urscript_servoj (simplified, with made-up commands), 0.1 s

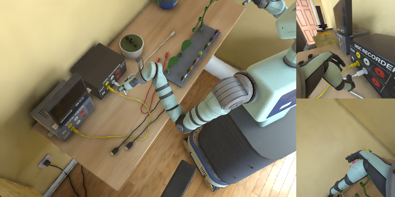R joints 23 40 -7 120 -101 27 -132, 489 -127 325, 7 99 12, 98 -9 19, 81, tips 13 -10 103, 18 89 104, 3 90 105. L joints 10 23 18 112 14 -116 147, 423 539 73, 57 28 -78, 43 -90 -1, 18, tips 14 -18 90, 14 -61 92, 6 -37 62. Torso joints 243. Base. Camera -211 701 1182, 41 -20 -89, -44 -90 0
right: servoj([0.3991, 0.6947, -0.1225, 2.1010, -1.7683, 0.4704, -2.3021])
right: rq_move(0)
right: set_thumb([0.013, -0.010, 0.103])
right: set_index([0.018, 0.089, 0.104])
right: set_middle([0.003, 0.090, 0.105])
left: servoj([0.1718, 0.3956, 0.3186, 1.9546, 0.2425, -2.0165, 2.5679])
left: rq_move(199)
left: set_thumb([0.014, -0.018, 0.090])
left: set_index([0.014, -0.061, 0.092])
left: set_middle([0.006, -0.037, 0.062])
set_torso([0.243])
set_base([0.000, 0.000, 0.0000])

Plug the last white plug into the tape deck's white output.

left: servoj([0.1748, 0.3949, 0.3140, 1.9640, 0.2485, -2.0192, 2.5566])
left: rq_move(198)
left: set_index([0.014, -0.061, 0.091])
set_base([0.000, 0.000, -0.0001])
